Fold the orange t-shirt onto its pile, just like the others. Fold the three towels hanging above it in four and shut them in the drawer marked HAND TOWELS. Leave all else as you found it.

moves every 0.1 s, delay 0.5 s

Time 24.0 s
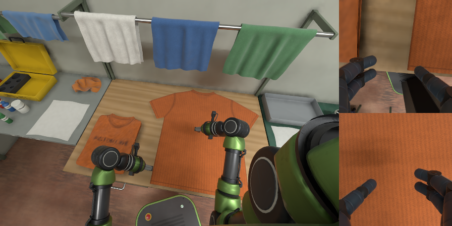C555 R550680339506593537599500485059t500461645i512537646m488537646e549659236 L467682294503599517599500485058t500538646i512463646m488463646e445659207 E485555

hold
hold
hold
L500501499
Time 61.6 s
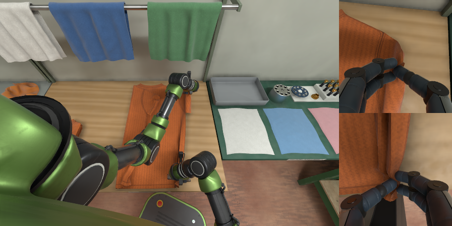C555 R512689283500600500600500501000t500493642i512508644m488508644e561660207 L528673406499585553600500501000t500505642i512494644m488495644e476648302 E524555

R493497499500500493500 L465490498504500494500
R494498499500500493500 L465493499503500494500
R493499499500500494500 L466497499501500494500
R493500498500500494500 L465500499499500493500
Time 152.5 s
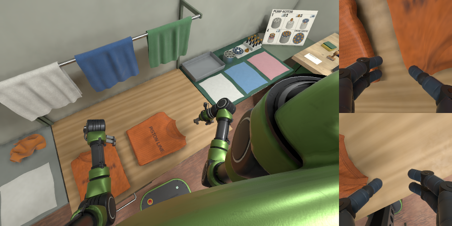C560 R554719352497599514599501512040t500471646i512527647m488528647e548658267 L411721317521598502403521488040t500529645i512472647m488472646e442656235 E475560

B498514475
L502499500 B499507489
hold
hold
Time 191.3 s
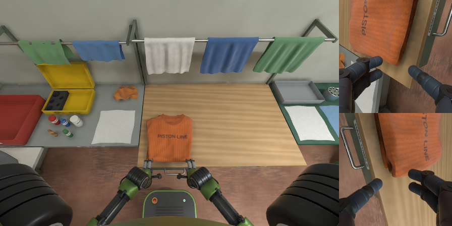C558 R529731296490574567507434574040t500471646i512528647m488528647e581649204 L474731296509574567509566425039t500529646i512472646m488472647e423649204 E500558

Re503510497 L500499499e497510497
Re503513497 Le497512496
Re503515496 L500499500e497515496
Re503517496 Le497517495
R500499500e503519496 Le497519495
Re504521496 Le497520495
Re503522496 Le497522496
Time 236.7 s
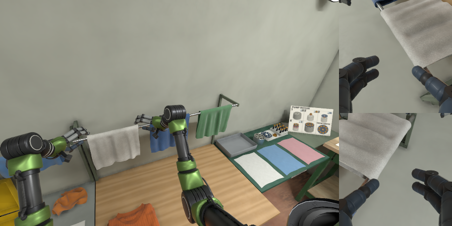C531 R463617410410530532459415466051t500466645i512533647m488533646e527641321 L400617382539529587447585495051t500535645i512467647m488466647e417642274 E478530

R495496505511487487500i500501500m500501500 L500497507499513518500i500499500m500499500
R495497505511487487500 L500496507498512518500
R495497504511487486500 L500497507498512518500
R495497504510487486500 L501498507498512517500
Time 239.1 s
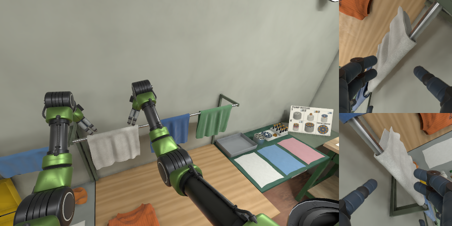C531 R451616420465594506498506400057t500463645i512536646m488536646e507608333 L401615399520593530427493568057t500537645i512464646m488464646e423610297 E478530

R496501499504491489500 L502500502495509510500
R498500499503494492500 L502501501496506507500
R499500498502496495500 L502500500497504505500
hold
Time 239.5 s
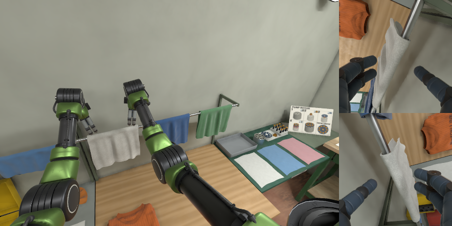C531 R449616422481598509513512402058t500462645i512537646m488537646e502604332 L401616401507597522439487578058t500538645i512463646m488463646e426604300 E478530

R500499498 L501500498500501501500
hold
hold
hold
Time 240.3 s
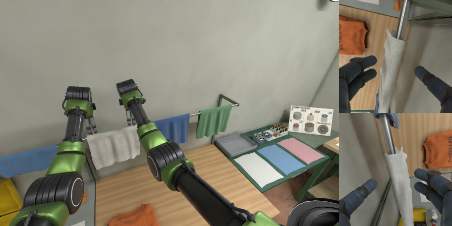C531 R447617422495599513528514405058t500462645i512537646m488537646e499599331 L402617403494599513452486587058t500538645i512463646m488463646e429600302 E478530

L501499497
L501499497
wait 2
R501500498 L500500498
R500502498t500501500i500499500m500499500 L500501498t500499500i500501500m500501500
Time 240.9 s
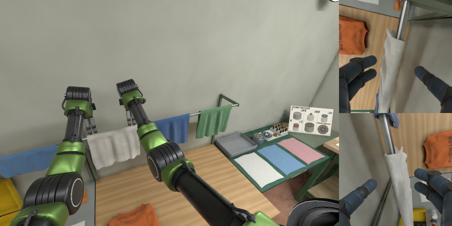C531 R448617422495599513528514405058t500462645i512537646m488537646e499600331 L402617403494599513452486586058t500538645i512463646m488463646e429600302 E478530

R500504498 L500503499
R500507498t500500501i500499500m500500501 L499506499t500500501i500500501m500500501
R500509499t500504500i500497500m500497500 L499509500t500496500i500503500m500503500
R500511499t500503500 L498510500t500497500
R499511499 L498511500500501500500
R499512499t500502500i500498500m500497500 L498512500t500498500i500503500m500503500
R500512499t500503500i500498500 L499512500t500497500
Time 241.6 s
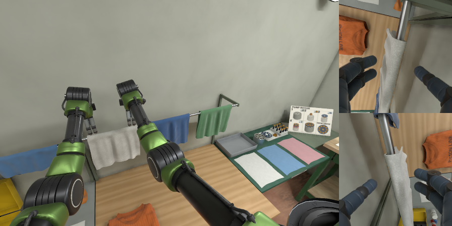C531 R447618422495599513528514405057t500462645i512537646m488537646e499600331 L402618403494599513452486587057t500538645i512463646m488463646e429600302 E478530

R500512499i500497500m500497500 L500512500i500503500m500503500
R501512500t500503500 L500512500t500497500
R500512500i500497500m500498500 L500513500i500502500m500503500
R501512500t500503500m500498500 L500513500t500497500i500502500
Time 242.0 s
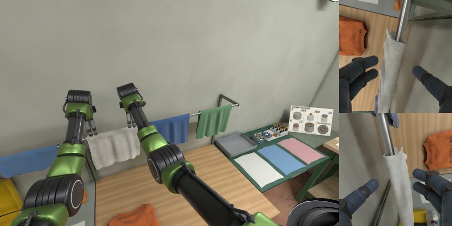C531 R447622423495599513528514405052t500465645i512534647m488534646e499602331 L401621403494599513452486587052t500535645i512466647m488466647e429601302 E478530

R500512500t500502500i500497500m500497500 L500513499i500503500m500503500
R500511499t500503500 L500511499t500497500
R500509499i500497500m500497500 L500509499i500503500m500503500
R501506498t500503500 L500506499t500497500
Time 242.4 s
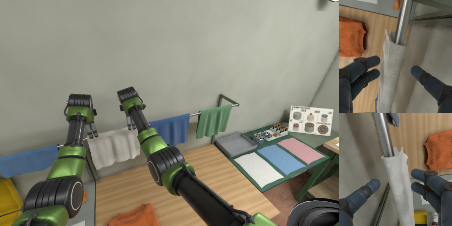C531 R447626423495599513528514405047t500468645i512532647m488532646e499604330 L400626404495599513453486587047t500532645i512468647m488468647e429603301 E478530

R501504498t500500501i500499500m500500501 L500504498t500500501i500501500m500501500
Rt500499500m500499500 Lt500501500
Rt500499500 Lt500501500
hold
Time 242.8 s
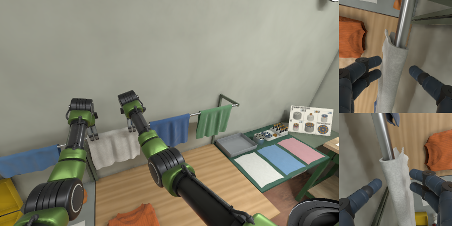C531 R446631424495599513528514405041t500471645i512529647m488529646e500605330 L400631405495599513453486587041t500529645i512471647m488471647e429604301 E478530

R501499498t500501500i500499500 Lt500499500i500501500m500501500
Rt500505499i500497499m500497499 Lt500495499i500503499m500503499
Rt500503500i500497500m500497500 Lt500497500i500503500m500503500
Ri500498500m500498500 Li500502500m500502500
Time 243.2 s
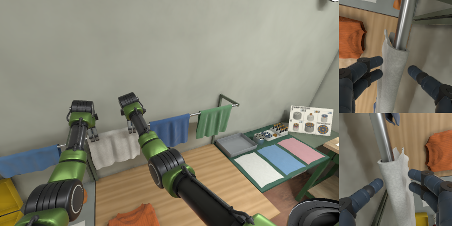C531 R446633424495599513528514405039t500472646i512528647m488528647e500606330 L400633405495599513453486587038t500528646i512473647m488473647e429605300 E478530

Rt500504499i500496500m500496500 Lt500496499i500504500m500504500
Rt500501500i500500501m500500501 Lt500499500i500500501m500501500
Rt500504499i500498499m500498499 Lt500496499i500503499m500503499
Rt500499500i500501500m500501500 Lt500501500i500499500m500499500
Rt500503499i500497499m500497499 Lt500498500i500503500m500502500
Rt500502501i500498501m500498501
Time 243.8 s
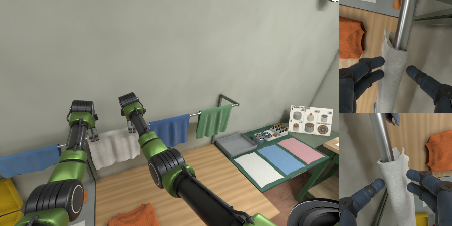C531 R446633424495599513528514405032t500475645i512524646m488524646e500606330 L400633405494599513453486587032t500525645i512476646m488476646e429605300 E478530

Rt500504501i500496501m500496501 Lt500497501i500504501m500504501
Ri500496501m500496501 Lt500497501i500504500m500504500
Rt500502499i500498499m500499499 Lt500499500i500502500m500501500
Rt500507498i500495499m500495499 Lt500495498i500506498m500505498
Rt500511497i500494498m500493498 Lt500491497i500508498m500508498
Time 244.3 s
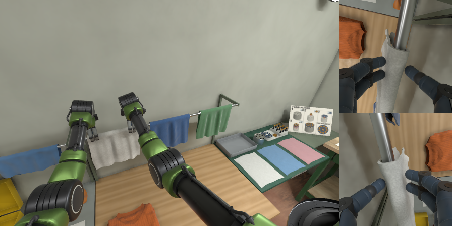C531 R446633424495599513528514405030t500476645i512523646m488523646e500606330 L400633405494599513453486587029t500523645i512477646m488477646e429605300 E478530

Rt500511497i500494498m500493498
Li500508498m500508498
Rt500510497
Ri500496499
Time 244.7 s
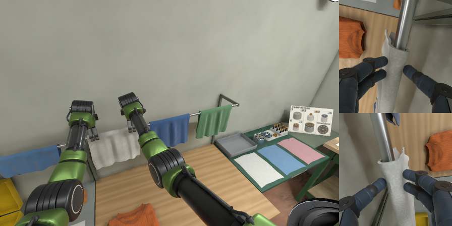C531 R446633424495599513528514405025t500477646i512519647m488519647e500606330 L400633405495599513453486587024t500520646i512480647m488479647e429605301 E478530

hold
hold
hold
hold
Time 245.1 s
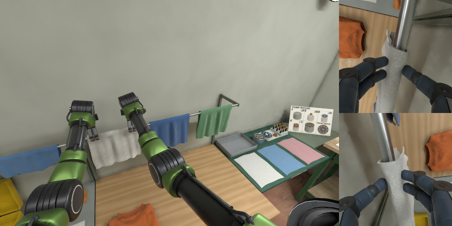C531 R446633424495599513529514405021t500479645i512516646m488518646e500605330 L400633405495599513453486587021t500518645i512481647m488479647e429605300 E478530

hold
hold
hold
hold
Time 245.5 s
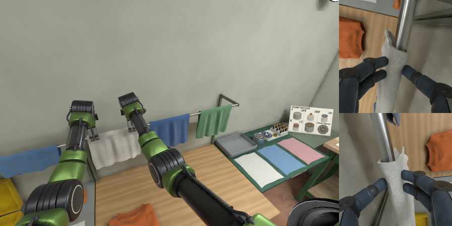C531 R446633424495599513529514405021t500479645i512516646m488518646e500606330 L400633405494599513453486587020t500518645i512481647m488479647e429605300 E478530

hold
hold
hold
hold
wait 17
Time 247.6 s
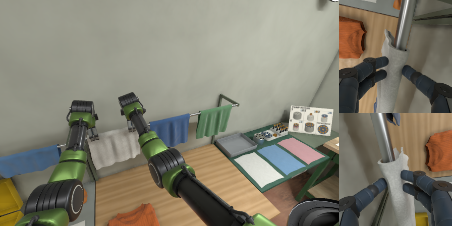C531 R446633424495599513529514405021t500479645i512516646m488518646e500605330 L400633405494599513453486587020t500518645i512481647m488480647e429605300 E478530

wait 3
R501499497t500511496m500494498 Lt500492497
R501498497 L501498497500499500500i500508497m500509497
L501497497
R501497497
R501497497t500510497i500496498 L501496497
R501497497 L501496497
R501497498 L501496497m500508498
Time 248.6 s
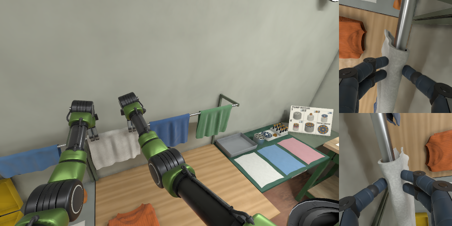C531 R446633424495599513529514405020t500479645i512516646m488518646e500605330 L400633405495599513453486587020t500518645i512481647m488480647e429605300 E478530

Ri500496499 L501497497i500507498
R501498498
R501498498m500494498 L501498498
R501497498 L500498498m500506498
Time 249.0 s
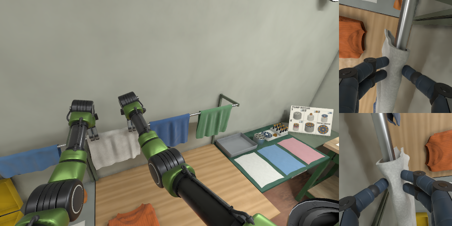C531 R446632424495599513529514405018t500481645i512515646m488518646e500605330 L400632405494599513452486587019t500517644i512482646m488480646e429605300 E478530

R501497498
Rt500507498i500496499 L500498497i500505499
R501498498m500494499 L501498497
R501498498 L501498498m500505499
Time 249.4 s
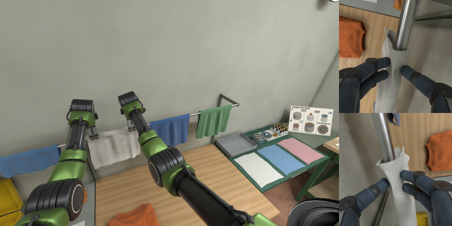C531 R446632424495599513529514405016t500482644i512515645m488517646e500604330 L400631405494599513452486587015t500516644i512485645m488482646e429605301 E478530

R501498497 L501498498t500495499i500504499
R501497497t500505498i500496499m500494498 L501497498
Lt500495499m500505499
R501497498t500505498 L501497498i500505499
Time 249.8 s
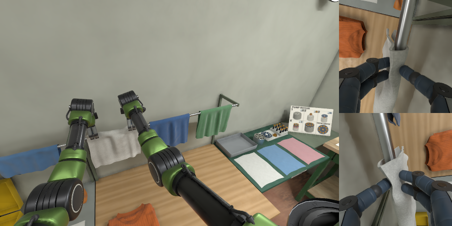C531 R446631424495599513528514405012t500485644i512514645m488515645e499604331 L400631405494599513452486587012t500514643i512486645m488484645e429604301 E478530

Rt500505499 L501497498t500495499m500505499
R501497498 L500497498t500494498
Rm500495499 L500497498i500506498
R501497498t500504499i500497500 Lm500505499
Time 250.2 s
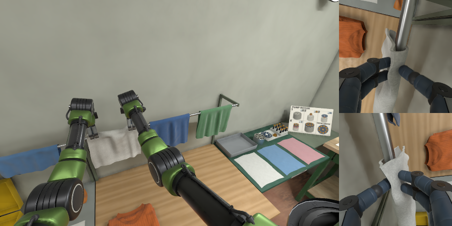C531 R446630424495599513528514405009t500487643i512512645m488514646e500604330 L400630405494599513452486587010t500513644i512487645m488486645e429604301 E478530

Rt500504499 L500498497t500496499
R501497498t500505499m500495499 L501497497
Ri500497499
R501497498t500505498i500496498m500495498 L501497498t500495498i500506498
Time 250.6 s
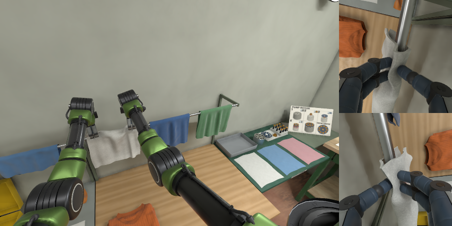C531 R446630424495599513528514405007t500488643i512511645m488513645e499604331 L400629405494599513452486587006t500511643i512488646m488488645e429604301 E478530

Rt500505498m500495498
R501497497i500496499 L501497498
R501497497 L501497497
R501497497 Lm500504498
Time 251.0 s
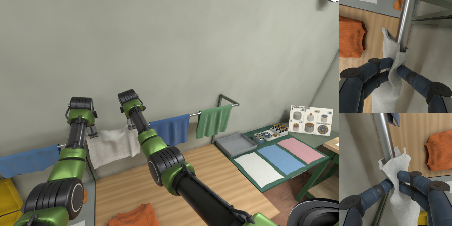C531 R446629424495599513528514405005t500489643i512510645m488511645e499604331 L400629404494599513452486587004t500510643i512488645m488489645e429604301 E478530

L501497497
R501497498 L500497498
R502497498 L500497498m500504499
R502497498 L500497498
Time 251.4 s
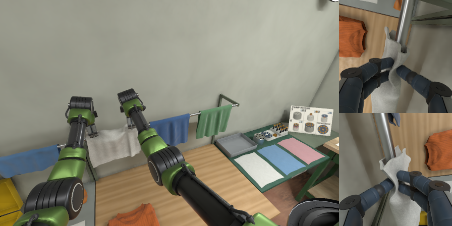C531 R446628424495599513528514405004t500490643i512510645m488511645e499603330 L400628404494599513452486587004t500510643i512489645m488489645e429604301 E478530

R502497497 L501497497
R501498497t500505498
hold
hold
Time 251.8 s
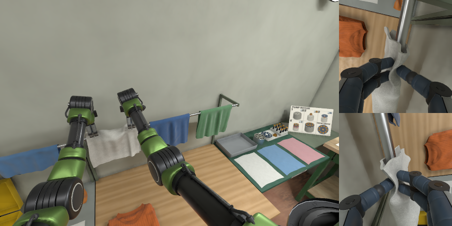C531 R446628424495599513528514405004t500490643i512510645m488511645e499603330 L400628404494599513452486587003t500510643i512489645m488489645e429603301 E478530

hold
hold
hold
hold
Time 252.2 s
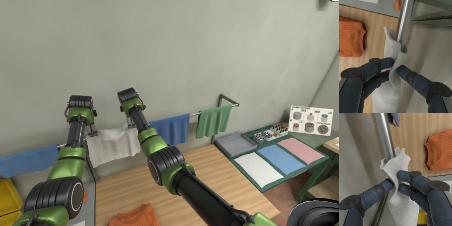C531 R446627424495599513528514405004t500490643i512510645m488510645e499603331 L400627404494599513452486587003t500510643i512489645m488489646e429603301 E478530

R501497498t500507498i500494498m500494498 L501498498t500493498i500506498m500505498
R501496498t500511496i500491497m500491497 L501496498t500490496i500509497m500508497
R501492497t500511495i500491496 L501493497t500489495i500510496m500509496
R502490497501501500500t500511495i500490496m500490496 L501489496t500489495
R502485496 L501486496501499500500m500509496
R502483495502501500500 L502482495502499500500
R502479494502501501500 L502479494502498501500
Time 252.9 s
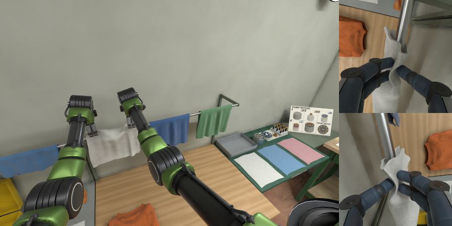C531 R446627424495599513528514405003t500490643i512510646m488510645e499603331 L400627404494599513452486587003t500510643i512489645m488489646e429603301 E478530

R503477493502502501500 L503477493502498501500
R504474492502502501500 L503474491502498501500i500510496
R504472490502502501500 L504473490503499501500
R504472489503501501500 L505473489503499501500
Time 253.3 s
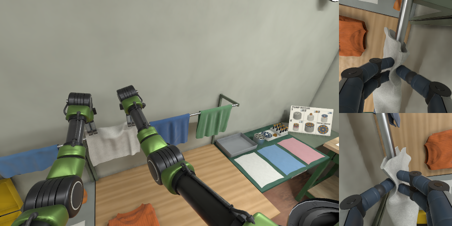C531 R447623423495599514528515405002t500491643i512510646m488510645e499602330 L401623404494599513451486586002t500509643i512490645m488490645e429602301 E478530

R505473488503501502500 L505474488503499501500
R505476487503501502500 L505475487503499501500
R506478487503501501500 L505477486503499501500
R506480486503501501500 L506480486503499501500
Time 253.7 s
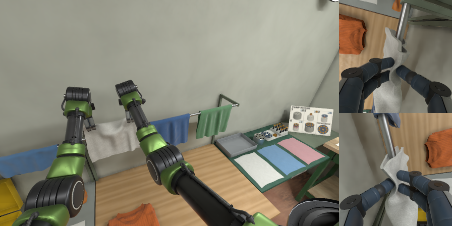C531 R447616422494599516526517405002t500491643i512510646m488510645e499602330 L401616402493599516450483585002t500509643i512490645m488490645e430602301 E478530

R506481485503501501500 L506482485503499501500
R507482483504501502500 L507483483504499501500
R507483481504500502500 L508483481505500502500
R509484478505500502500t500512495 L509483478505500502500
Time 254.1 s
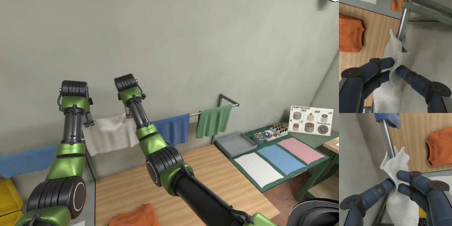C531 R449606418492598520524521405002t500490644i512510646m488510645e498603330 L403606398491598520449479583002t500509643i512490645m488490645e430603301 E478530

R509484476505500502500 L510484476505500502500
R510485474505500502500i500490496 L510485474505500502500
R511485474505500502500m500490496 L510486474505500502500
R511487474505500502500 L510487474505500502500
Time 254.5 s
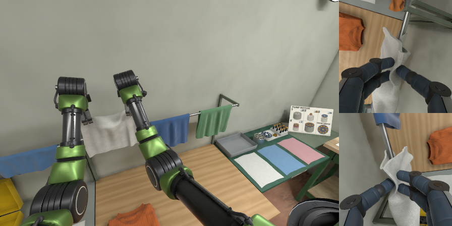C531 R451600413490596525522526406002t500490644i512510646m488509645e498606328 L405600393490596524448474582002t500509643i512490645m488490645e431606301 E478530

R511489473505500502500 L511489474504500502500
R510491474504500501500 L511490474503500502500
R510493474503500501500t500512494 L511493474503500501500
R510494476 L510495476502500501500
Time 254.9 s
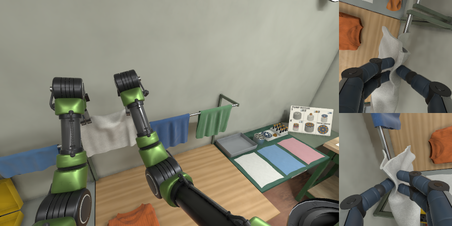C531 R454594405487594531522533408002t500490644i512510646m488509645e498612326 L408594386487594531449467580002t500510643i512490645m488490645e433612299 E478530

R510497477501500500500 L509498478
R509501479 L508500479
R508504480 L508504480
R508509480499500500500 L508509480
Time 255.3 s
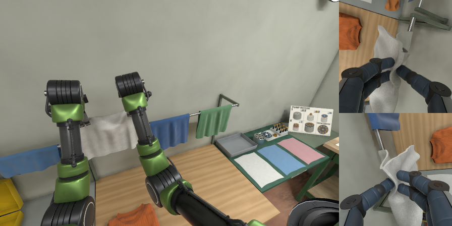C531 R457591398485592536521538410002t500490644i512510646m488509645e498618323 L411591378485592535450462578002t500510643i512490645m488490645e435618297 E478530

R508512481498500499500 L508512481499500499500
R508516481 L508516481498500499500
R508520481498500499500 L508519481497500499500
R507523482498500499500 L507523482497500499500
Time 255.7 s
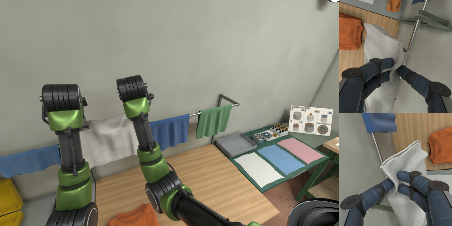C531 R461590389485591538521540411002t500490644i512510645m488509645e498622320 L415590370484591537451460577002t500510644i512490645m488490645e437622295 E478530

R507525483497500499500 L507526482497500499500
R507526484496500499500 L506527484497500499500
R506526485496500498500 L506526486497500499500
R505524488497500498500 L505524488497500499500
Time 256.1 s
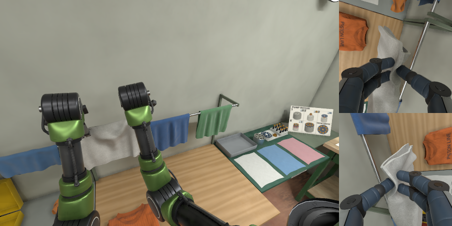C531 R463595383485592536521539410002t500490644i512510646m488509645e499627317 L417595363485592536450461578002t500510644i512490645m488490645e439627292 E478530

R504522490497500499500 L505521489497500499500
R504518491497500499500 L504518491497500499500
R503514493 L503514493497500499500
R502510495 L502510495
